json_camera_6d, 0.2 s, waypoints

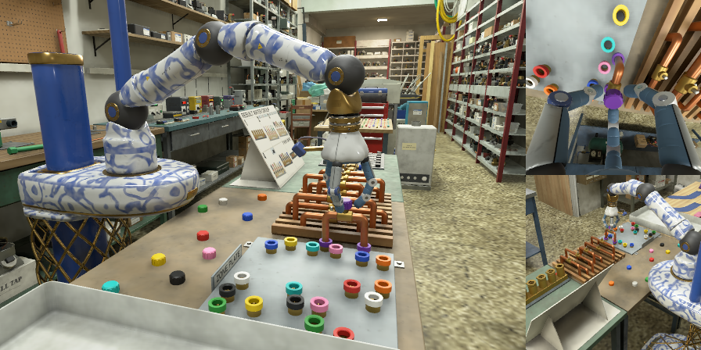R 168 55 754, 6 96 28, 54 -27 79, 35, tips 0 -26 146, 22 13 146, -23 13 146. Base. Camera 338, -1 -97 -24
{"arm": {"position": [0.168, 0.055, 0.754], "rotation": [-0.837, -0.102, 0.538, 0.543, -0.270, 0.795], "gripper": 0.035, "thumb": [0.000, -0.026, 0.146], "index": [0.022, 0.013, 0.146], "middle": [-0.023, 0.013, 0.146]}, "base": [0.000, 0.000, 0.000]}

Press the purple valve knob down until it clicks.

{"arm": {"position": [0.168, 0.050, 0.752], "rotation": [-0.837, -0.102, 0.538, 0.543, -0.270, 0.795], "gripper": 0.030, "thumb": [0.000, -0.023, 0.146], "index": [0.019, 0.012, 0.146], "middle": [-0.019, 0.011, 0.146]}, "base": [0.000, 0.000, 0.000]}
